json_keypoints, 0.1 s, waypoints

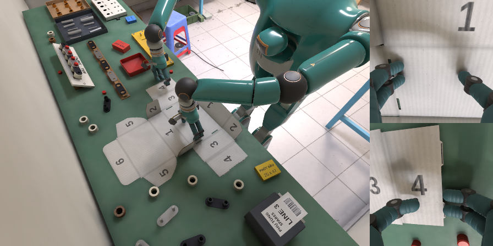R 510 -264 10, 2 21 -98, 0 -98 -21, 30, tips 0 -24 130, 12 23 131, -12 23 131. L 556 30 19, -7 2 -100, -1 -100 -1, 80, tips 0 49 145, 12 -48 146, -12 -48 147. Base. Camera 842 424 751, -32 -48 -82, -83 56 -1
{"right": {"points": [507.3, -289.7, 127.3, 510.1, -239.9, 15.3, 510.2, -288.7, 4.8], "thumb": [0.0, -24.3, 129.5], "index": [11.5, 22.6, 130.8], "middle": [-11.5, 23.0, 130.8]}, "left": {"points": [565.2, 27.8, 139.1, 556.0, -20.2, 18.7, 556.5, 79.5, 20.2], "thumb": [0.0, 49.1, 145.5], "index": [11.5, -47.9, 146.3], "middle": [-11.5, -47.8, 146.8]}, "base": [0.0, 0.0, 0.000]}

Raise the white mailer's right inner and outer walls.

{"right": {"points": [508.7, -289.2, 121.3, 511.5, -239.7, 9.3, 511.6, -288.5, -1.2], "thumb": [0.0, -24.6, 129.4], "index": [11.5, 21.8, 130.0], "middle": [-11.5, 23.0, 131.0]}, "left": {"points": [565.9, 32.5, 121.5, 553.4, -17.6, 3.0, 553.8, 78.1, 1.2], "thumb": [0.0, 48.8, 145.8], "index": [11.5, -41.1, 148.7], "middle": [-11.5, -48.3, 147.1]}, "base": [-0.2, -0.1, 0.000]}
